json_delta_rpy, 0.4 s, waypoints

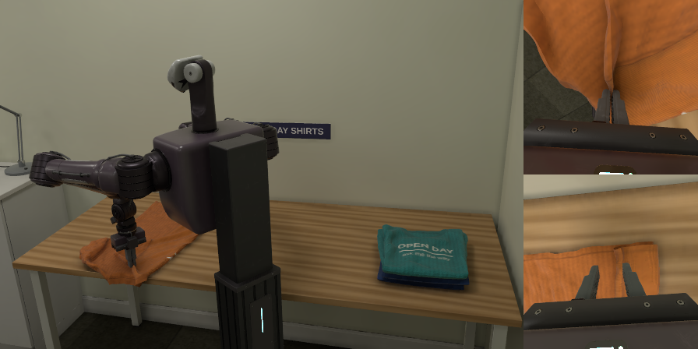R 689 -337 116, 17 -24 -96, -82 -58 0, 35. L 403 135 30, 1 -1 -100, -4 -100 1, 3. Base. Camera -1221 793 938, 74 -58 -33, -63 -78 -5

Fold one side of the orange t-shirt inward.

{"right": {"position": {"x": -0.2, "y": -0.8, "z": 0.0}, "rotation": {"roll": 0.2, "pitch": -0.1, "yaw": 0.4}}, "left": {"position": {"x": -17.4, "y": -9.0, "z": 27.0}, "rotation": {"roll": 0.0, "pitch": -0.1, "yaw": 0.0}, "grip": 0.05}, "base": {"forward": 0.2, "left": 0.3, "turn_left": 0.0}}
